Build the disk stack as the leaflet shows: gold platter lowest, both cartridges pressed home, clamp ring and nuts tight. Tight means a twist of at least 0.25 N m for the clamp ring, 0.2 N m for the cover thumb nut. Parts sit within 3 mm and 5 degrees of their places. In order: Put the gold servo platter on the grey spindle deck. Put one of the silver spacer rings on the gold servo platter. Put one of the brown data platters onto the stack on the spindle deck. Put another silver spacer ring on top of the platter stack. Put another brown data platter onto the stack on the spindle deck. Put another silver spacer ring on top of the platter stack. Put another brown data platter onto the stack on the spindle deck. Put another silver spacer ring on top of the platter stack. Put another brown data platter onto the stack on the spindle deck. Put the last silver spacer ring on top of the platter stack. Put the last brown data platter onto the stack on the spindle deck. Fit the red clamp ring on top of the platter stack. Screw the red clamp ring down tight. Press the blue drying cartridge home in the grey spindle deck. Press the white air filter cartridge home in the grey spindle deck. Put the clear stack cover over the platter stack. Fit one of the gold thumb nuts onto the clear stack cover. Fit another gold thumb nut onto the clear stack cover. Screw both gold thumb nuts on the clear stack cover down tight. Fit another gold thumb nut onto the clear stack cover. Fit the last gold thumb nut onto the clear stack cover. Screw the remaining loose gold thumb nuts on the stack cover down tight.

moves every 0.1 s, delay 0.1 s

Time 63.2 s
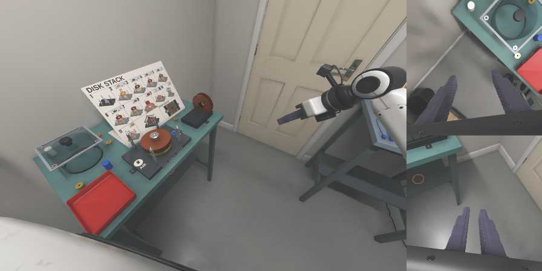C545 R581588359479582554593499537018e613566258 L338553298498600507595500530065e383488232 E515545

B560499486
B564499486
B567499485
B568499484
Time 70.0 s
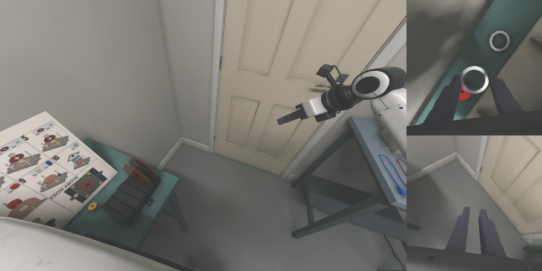C545 R581588359479582554593500537018e613566257 L330595298497600507595501531050e372503234 E515545

L501441500e509483496
L502442499e510484497
L504444498e511484498
L510451496e512484496
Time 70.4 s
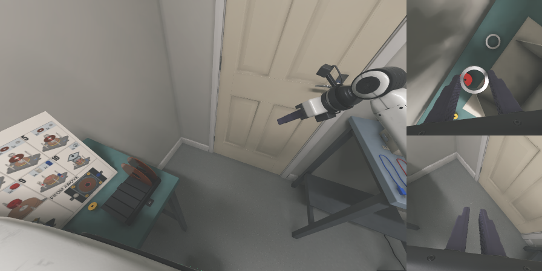C545 R581588359479582554593500537018e613566257 L330569297497600507595500531050e377496232 E515545

L515460494e509489491
L513474494e503498489
L508485496
L504494499
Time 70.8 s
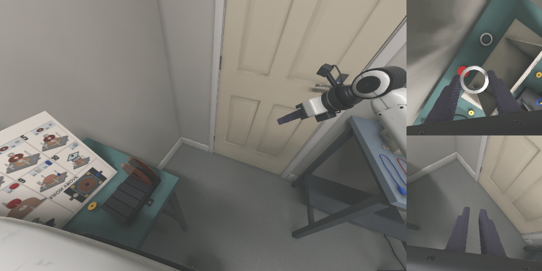C545 R581588359479582554593500537018e613566258 L336554295497600507595500531050e379493228 E515545

hold
hold
hold
hold
hold
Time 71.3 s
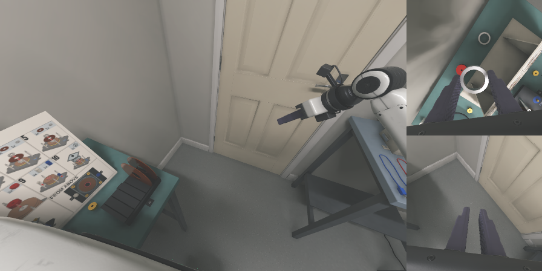C545 R581588359479582554593500537018e613566257 L336553295498600506595500531050e379493228 E515545

B498500503
B491500511
L500500499 B482500523
R498498499 L499500496 B473499535
B464498545
